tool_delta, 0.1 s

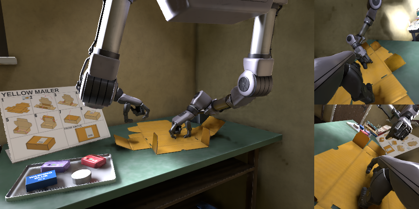R 101 336 957, -11 99 -3, -95 -11 -28, 25, tips 16 19 108, 23 75 110, 5 44 74, -11 40 66, -27 38 59. L -92 228 900, 19 98 5, -94 19 -27, 26, tips 15 -18 108, 23 -75 109, 5 -44 74, -11 -40 66, -27 -38 59. Base. Camera 1109, 0 17 99, 100 3 0

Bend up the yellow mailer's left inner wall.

R501500506499500500504t497496503i500500500m500500500r500500500l500500499 L501548509504499500500t500500500i500501500m500500499r500500500l500500500 B500500500
